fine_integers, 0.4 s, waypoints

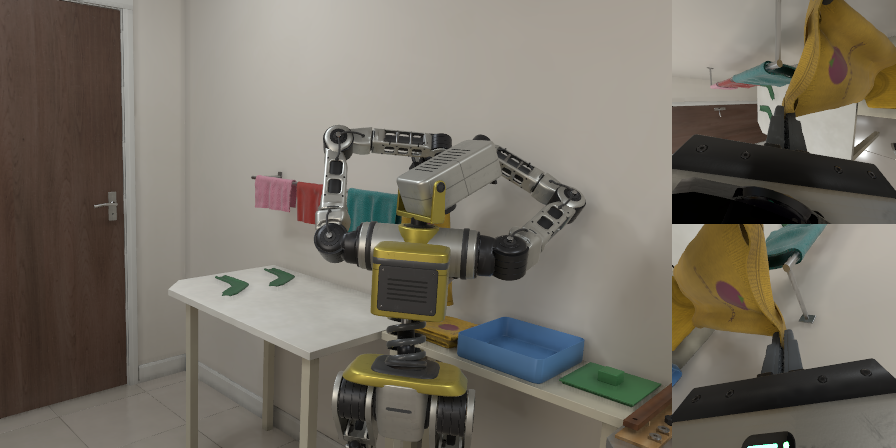R 485 -41 483, 68 41 -60, 47 38 80, 4. L 409 63 483, 68 42 -60, -47 -38 -80, 3. Base. Camera -1454 -164 649, 96 24 -16, 25 -97 4
48527,-4079,48287,11216,21855,10417,360,40923,6308,48283,-20341,10411,-5968,292,0,0,0

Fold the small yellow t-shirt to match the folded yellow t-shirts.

46505,-3292,50272,13299,19206,10454,112,41924,8692,50293,-18279,12667,-7220,0,12,2,5
